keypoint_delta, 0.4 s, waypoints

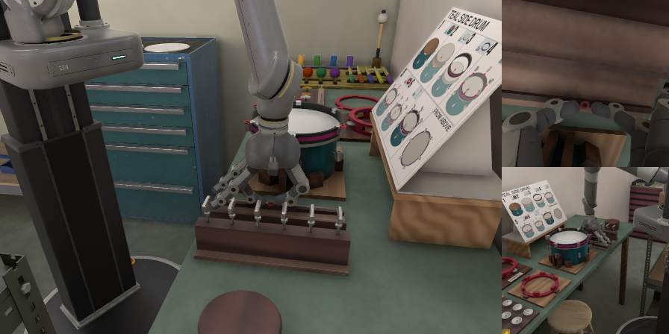R 35 455 680, -2 100 0, -100 -3 9, 17, tips 0 -21 158, 30 121 160, 0 19 160, -30 125 157. Base. Camera 468, -1 47 88, 100 2 0

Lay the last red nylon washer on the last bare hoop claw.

R500500500489500501510500499t500505500i500504496m500495499r500500501 B500500500
